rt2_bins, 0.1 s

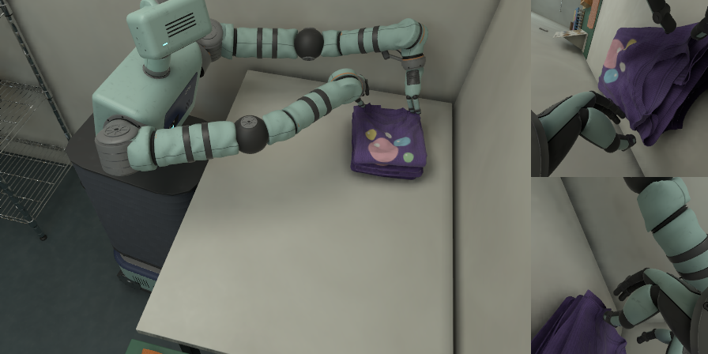R 595 278 108, 40 24 -88, -17 97 19, 30, tips 13 18 104, 18 61 105, 4 61 105. L 743 304 111, 35 21 -91, -20 97 15, 30, tips 13 -18 104, 18 -61 105, 3 -60 105. Base. Camera 676 -770 1018, -22 58 -79, 94 35 0

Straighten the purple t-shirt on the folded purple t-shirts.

0 129 128 125 128 128 126 161 128 128 128 128 128 128 128 128 128 128 127 125 125 129 129 161 128 128 128 128 128 128 128 128 128 128 128 128
